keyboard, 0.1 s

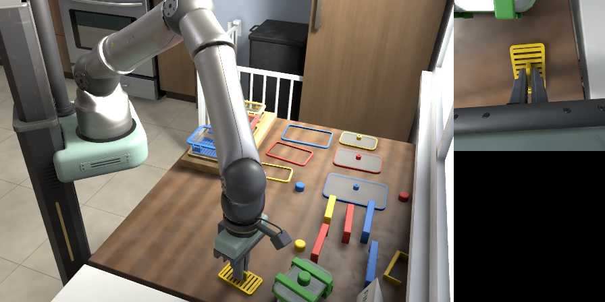R 30 661 576, 0 100 0, -60 0 -80, 5. Base. Camera 686, 0 55 84, 100 -1 0

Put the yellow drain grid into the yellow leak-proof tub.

> r11 w5 x5
